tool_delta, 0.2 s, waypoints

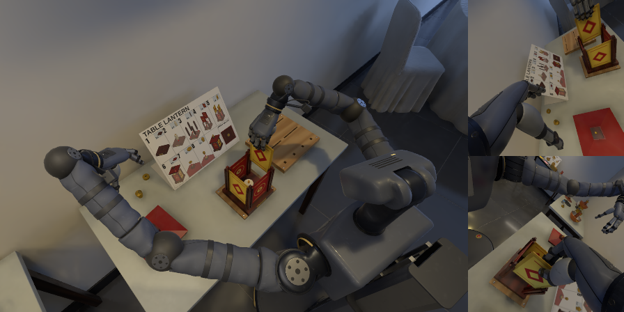R 105 712 588, -2 100 -4, -62 -4 -79, 0, tips 15 38 124, 21 54 125, 5 52 125, -12 50 121, -27 51 109. L -327 650 423, 0 100 0, -39 0 -92, 96, tips 15 12 123, 21 -106 124, 4 -106 125, -13 -107 122, -28 -104 102. Base. Camera 1795, 0 79 61, 100 0 0

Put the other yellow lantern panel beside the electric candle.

R500499527t500509497i500495498m500498499r500499499l500500500 L500500500 B500500500
